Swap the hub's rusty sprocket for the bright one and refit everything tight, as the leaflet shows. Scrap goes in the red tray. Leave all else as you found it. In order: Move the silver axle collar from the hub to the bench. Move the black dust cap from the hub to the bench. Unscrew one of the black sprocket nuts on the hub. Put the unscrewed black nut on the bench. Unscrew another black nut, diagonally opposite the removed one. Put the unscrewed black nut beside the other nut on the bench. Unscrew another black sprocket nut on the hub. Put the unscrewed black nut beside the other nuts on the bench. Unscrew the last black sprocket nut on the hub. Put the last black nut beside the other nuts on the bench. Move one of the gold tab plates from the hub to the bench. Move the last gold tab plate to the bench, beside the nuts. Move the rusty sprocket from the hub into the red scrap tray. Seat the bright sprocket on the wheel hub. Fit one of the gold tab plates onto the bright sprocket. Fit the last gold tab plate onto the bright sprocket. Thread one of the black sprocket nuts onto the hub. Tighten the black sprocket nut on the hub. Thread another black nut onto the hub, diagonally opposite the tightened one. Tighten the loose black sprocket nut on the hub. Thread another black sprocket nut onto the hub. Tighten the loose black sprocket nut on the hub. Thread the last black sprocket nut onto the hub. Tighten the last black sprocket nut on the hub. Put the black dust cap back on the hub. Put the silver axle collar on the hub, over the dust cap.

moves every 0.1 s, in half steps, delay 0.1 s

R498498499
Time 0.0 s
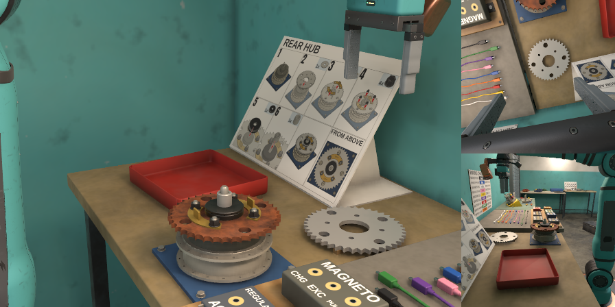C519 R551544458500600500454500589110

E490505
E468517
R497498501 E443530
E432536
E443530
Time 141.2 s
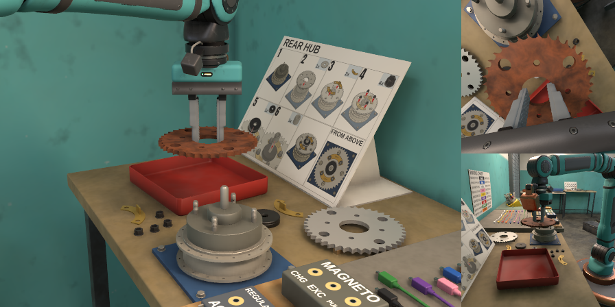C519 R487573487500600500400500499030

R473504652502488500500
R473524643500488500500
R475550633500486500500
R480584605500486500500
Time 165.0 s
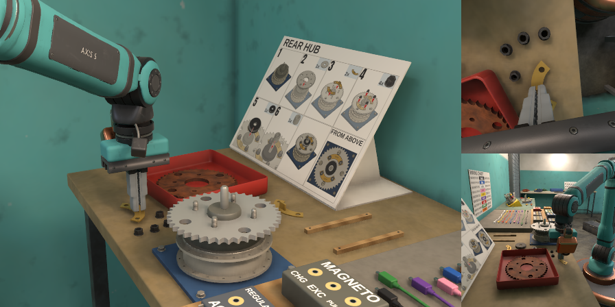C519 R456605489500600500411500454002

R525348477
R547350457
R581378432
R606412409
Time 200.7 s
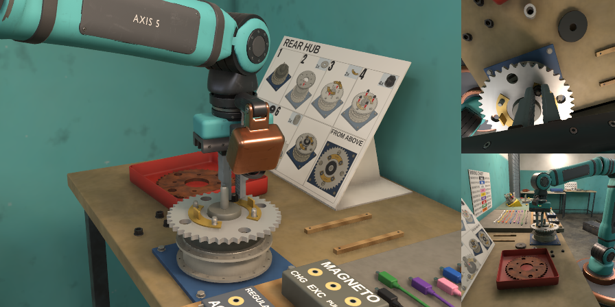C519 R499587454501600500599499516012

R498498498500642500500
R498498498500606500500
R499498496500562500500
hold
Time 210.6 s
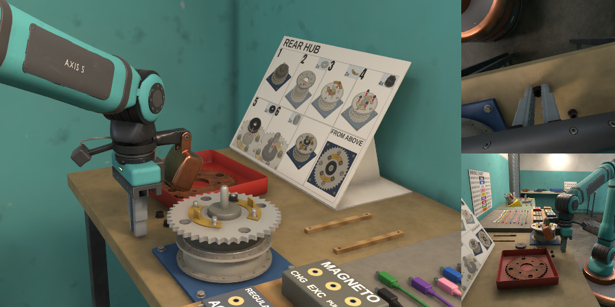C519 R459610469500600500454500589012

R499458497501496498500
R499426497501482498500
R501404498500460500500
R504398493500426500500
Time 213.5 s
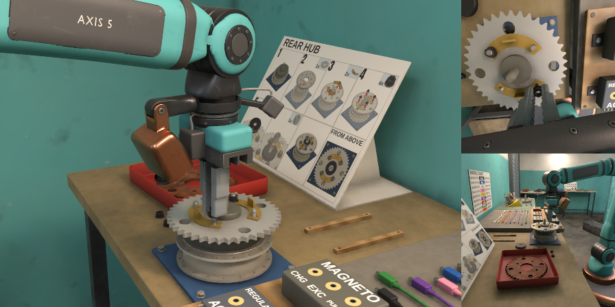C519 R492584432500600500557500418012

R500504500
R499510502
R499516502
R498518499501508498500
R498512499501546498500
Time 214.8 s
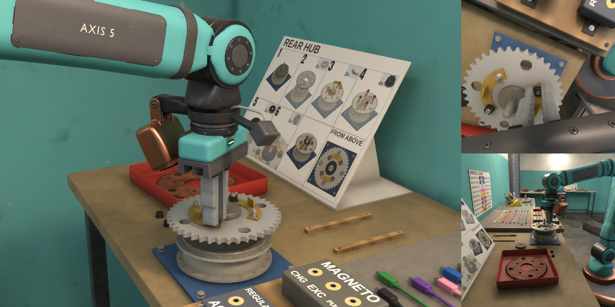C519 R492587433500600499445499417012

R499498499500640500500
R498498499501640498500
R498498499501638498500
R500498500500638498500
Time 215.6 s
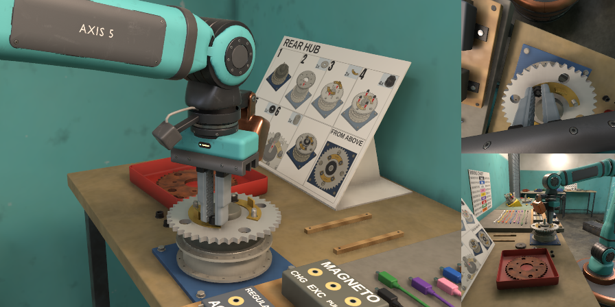C519 R492587433500600500418500558012

R500498500500640500500
R500498500499640497500
R500498500501640498500
R500498500500640498500
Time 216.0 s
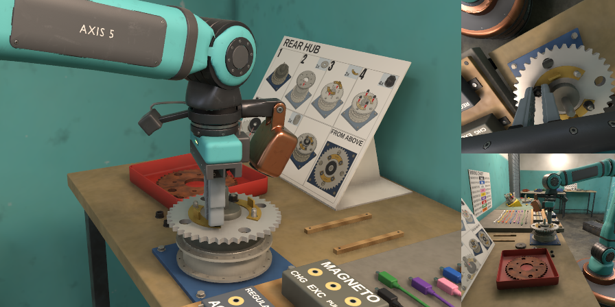C519 R492587433500600500495500600012

R500498500500640500500
R500498500500638500500
R500498500500638500500
R500498500500640500500
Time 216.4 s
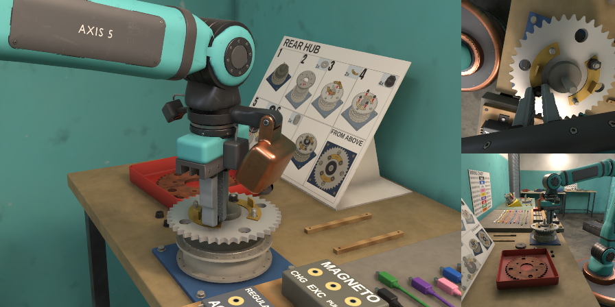C519 R492587433500600501569500573012

R500498500500640500500
R500498500500640500500
R501498498500640500500
R500498498500640500500
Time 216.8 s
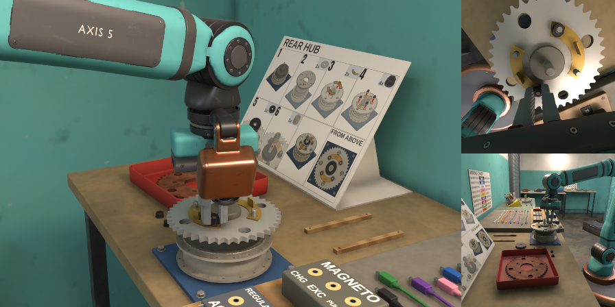C519 R492587433500600500600500501012

R500498498500612500500
R499498498500568500500
hold
hold
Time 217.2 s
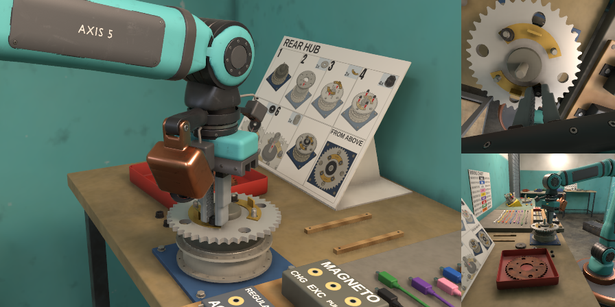C519 R492587433500600500584500445012

hold
hold
R499496498500454500510
R499494498500408500506
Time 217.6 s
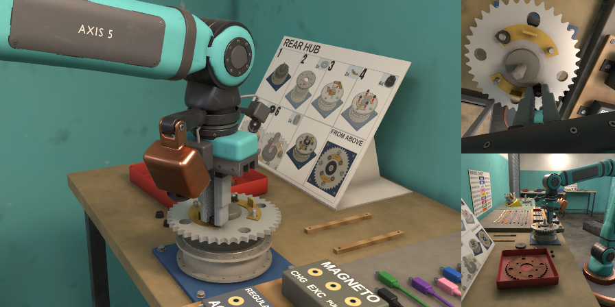C519 R492587433500600500585500448015

R499492498500370500500
R499494498500360500500
R498496498500358500500
R498498500500356500500
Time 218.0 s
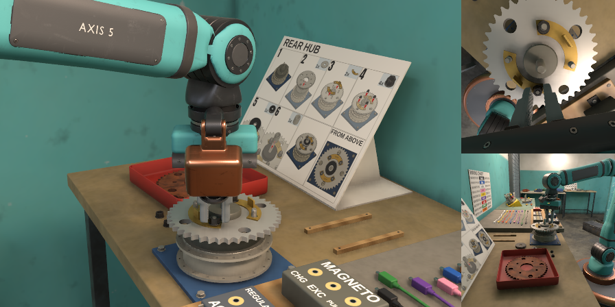C519 R492587433500600500598500521018

R498498500500356498500
R498498499501356498500
R498498499501356498500
R499498499500356500500
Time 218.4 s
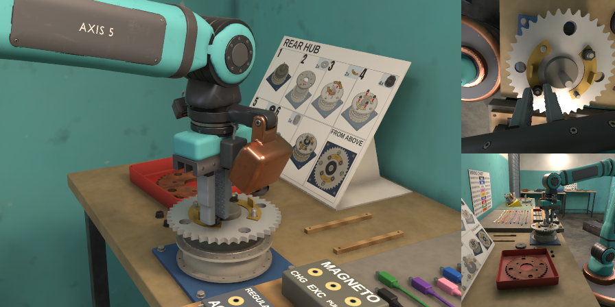C519 R492587433500600500559500581018

R499498498500356500500
R499498498500356500500
R498498498500356500500
R498498498500356500500
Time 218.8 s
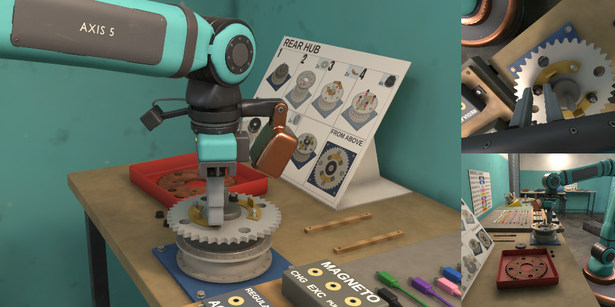C519 R492587433500600500470500595018

R498498499500356500500
R498498499502356501500
R498498499502356501500
R499498498501356502500
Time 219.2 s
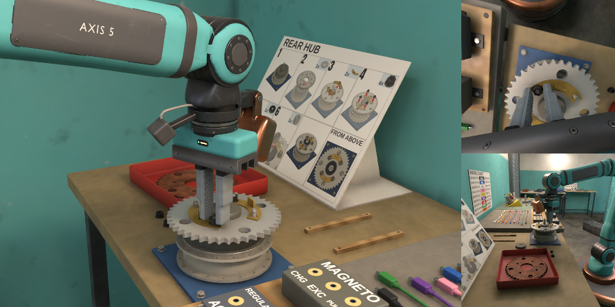C519 R492587433500600500409500542018

R499498498500356500500
R500498498500356500500
R498498498500356500500
R498498498500356500500
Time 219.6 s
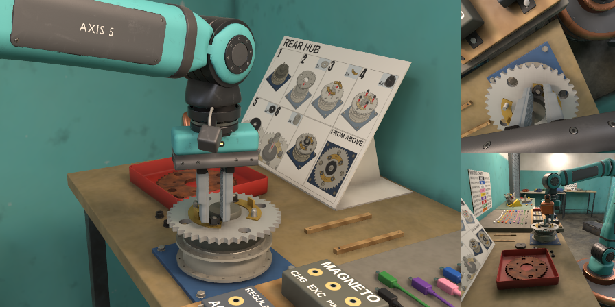C519 R492587433500600500408500462018

R498498499500356500500
R498498499500356500500
R499498499500358500500
R499498498500392500500
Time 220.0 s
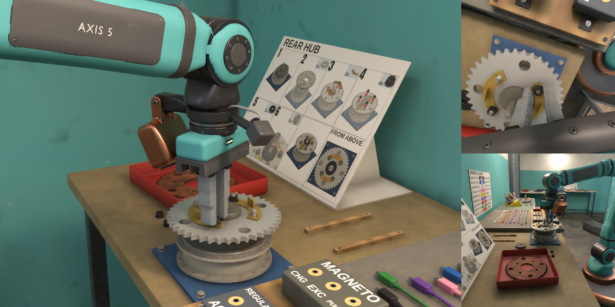C519 R492587433500600500466500406018

R499498498500438500500
hold
hold
hold
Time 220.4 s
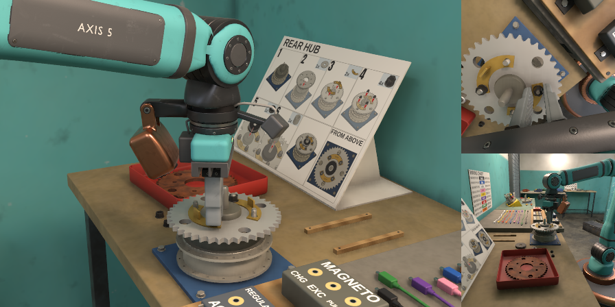C519 R492587433500600500493500400018

hold
R498498500500546500482
R498498500500592500500
R500498498500630500500
R499498498500642500500
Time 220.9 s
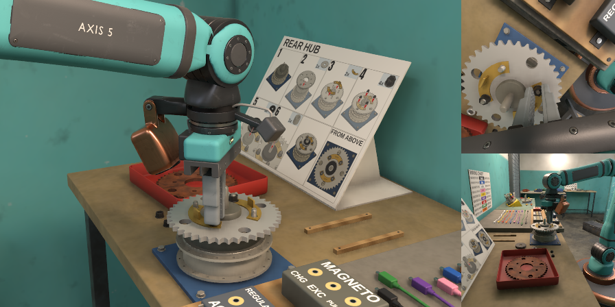C519 R492587433500600500454500411012

R499498498500644500500
R499498498500644500500
R498498499500644500500
R498498499501644498500
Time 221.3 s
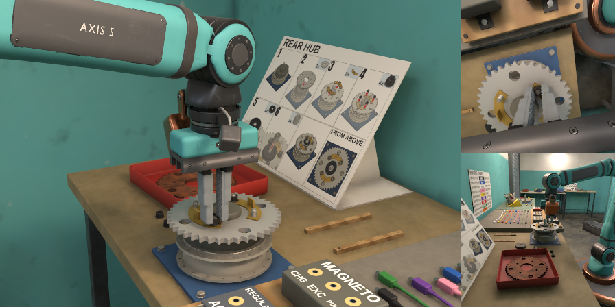C519 R492587433500600499407499464012

R500498500501644498500
R500498500500644498500
R500498500500644498500
R500498500499644498500
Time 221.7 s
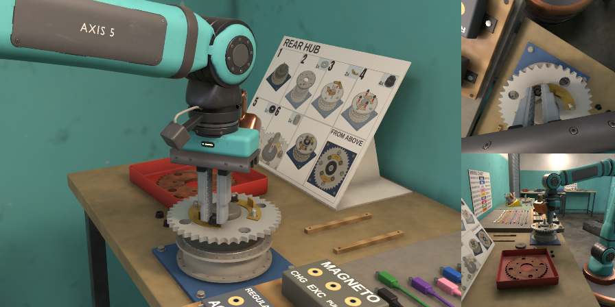C519 R492587433499600500415500553012

R500498500501644497500
R500498500501644499500
R500498500501644498500
R500498500501644498500
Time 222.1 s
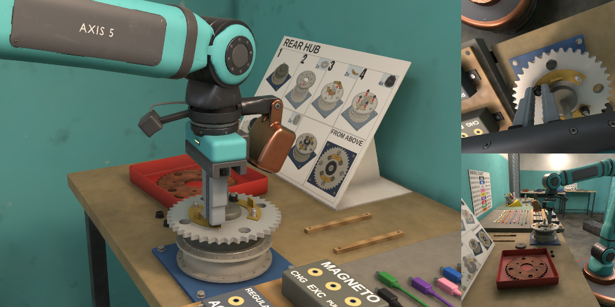C519 R492587433499600500482500598012

R500498500500644500500
R500498500500644498500
R500498500500644500500
R500498500499644498500
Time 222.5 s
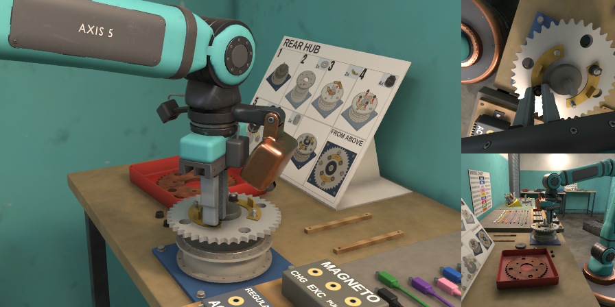C519 R492587433500600500552500585012

R499498498500644500500
R500498500500644500500
R500498500500644500500
R500498500500644500500
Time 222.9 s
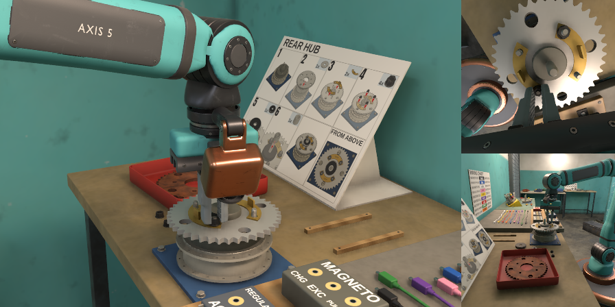C519 R492587433500600500598500519012

R500498498500642500500
R500498498500608500500
R499498498500562500500
hold
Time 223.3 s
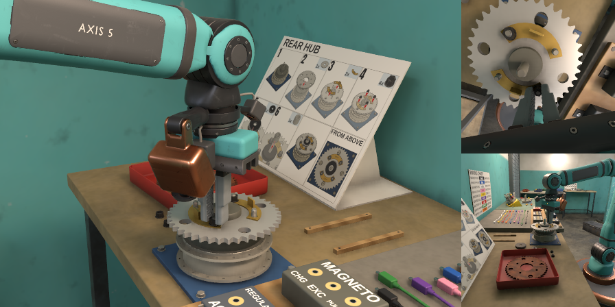C519 R492587433500600500584500446012

hold
hold
hold
R499498498500454500510
R499496498500408500506
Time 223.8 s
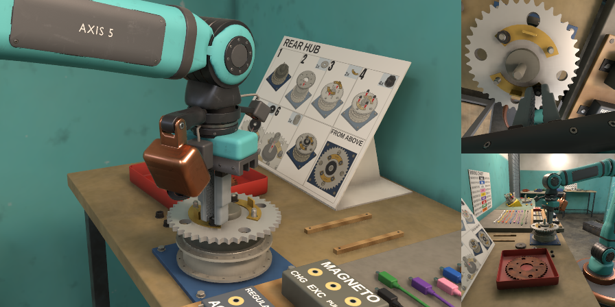C519 R492587433500600500585500447015

R499496498500370500500
R499496498500358500500
R498498500500356500500
R498498500500356500500
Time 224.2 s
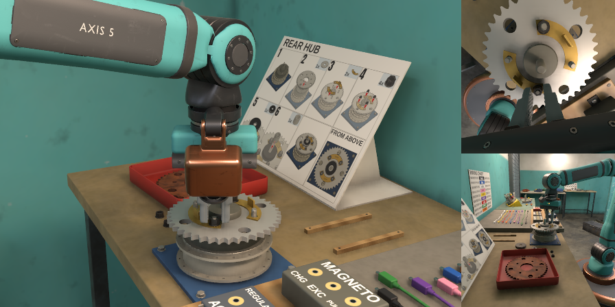C519 R492587433500600500599500511018

R498498500500356498500
R498498499501356498500
R498498499501356498500
R499498499500356500500
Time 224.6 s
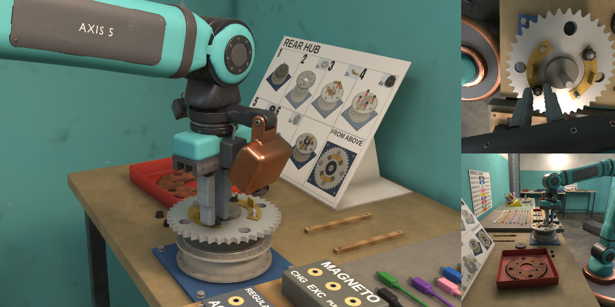C519 R492587433500600500550500587018

R499498498500356500500
R499498498500356500500
R498498498500356500500
R498498498500356500500
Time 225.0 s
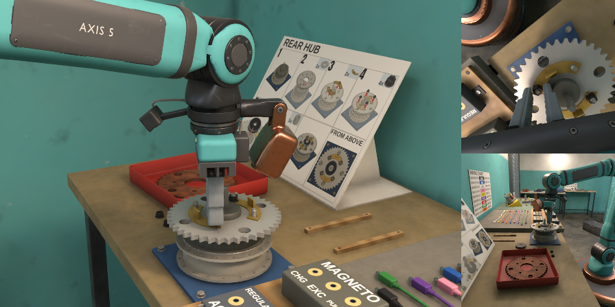C519 R492587433500600500470500595018

R499498497502356501500
R498498499502356501500
R498498499502356501500
R499498498500356500500
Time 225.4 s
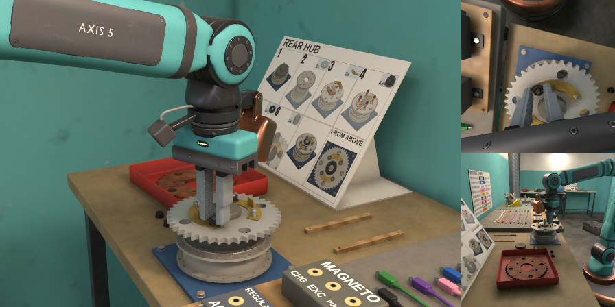C519 R492587433500600500409500542018

R499498498500356500500
R500496498500356500500
R498496498500356500500
R498498500500356500500
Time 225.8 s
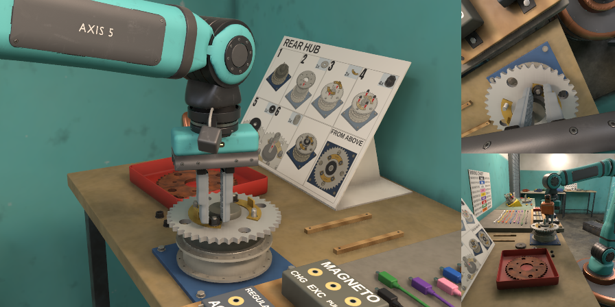C519 R492587433500600500408500461018

R498498499500356500500
R498500499500356500500
R499500499500358500500
R499500498500392500500
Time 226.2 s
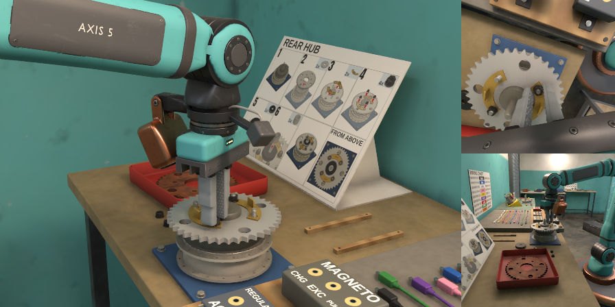C519 R492587433500600500466500406018

R499498498498438501500
hold
hold
R498498500500500500500
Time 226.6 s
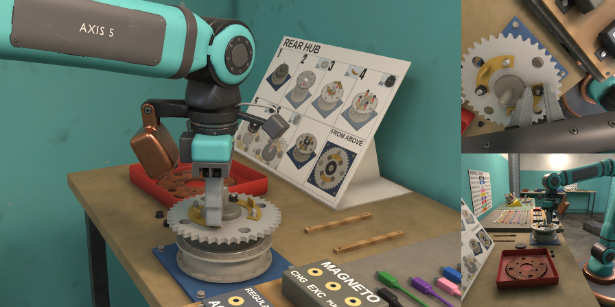C519 R492587433500600499493499400018

hold
R498498498500518500482
R500498498500560500500
R500498498500604500500
R500498500500632500500
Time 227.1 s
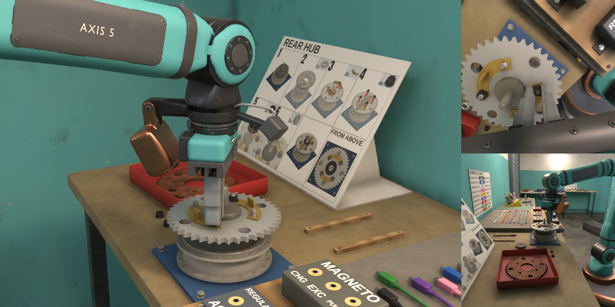C519 R492587433500600499467499406012

R499498498502642499500
R499498498501644497500
R499498499500644497500
R498498499501644498500
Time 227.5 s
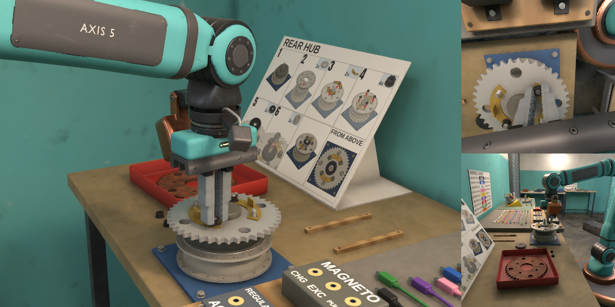C519 R492587433500600500408499460012

R500498500501644498500
R500498500500644498500
R500498500500644500500
R500498500500644500500
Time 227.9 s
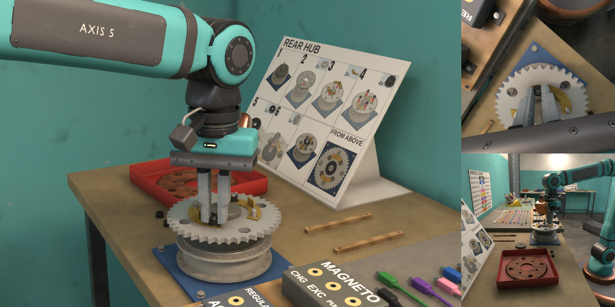C519 R492587433499600500409500541012

R499498498500644500500
R499498498499644498500
R499498499500644497500
R500498500499644497500
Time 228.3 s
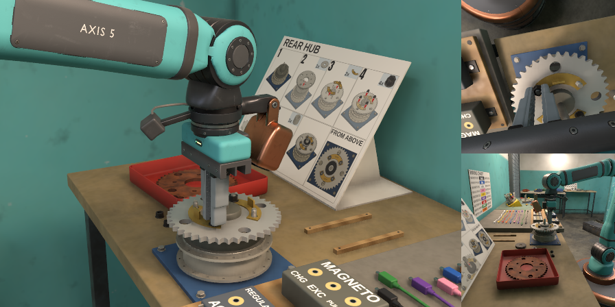C519 R492587433499600500468500595012

R500498500500644500500
R500498500500644500500
R500498500500646500500
R498498499500646500500
